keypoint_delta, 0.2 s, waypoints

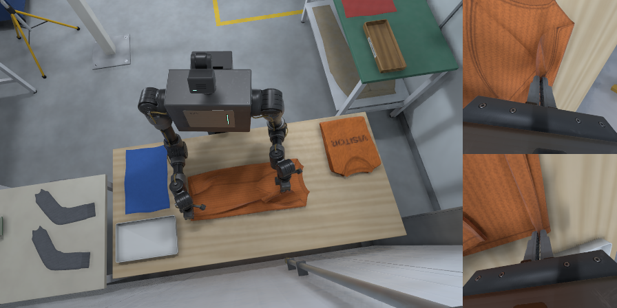R -293 1534 172, 2 98 -20, 12 -20 -97, 4. L 209 1484 296, 4 95 -31, 12 -31 -94, 4. Base. Camera 1590, -5 95 32, 100 5 0

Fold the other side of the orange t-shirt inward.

R498505510502498492501499501 L497513524499501505500498496 B500500500
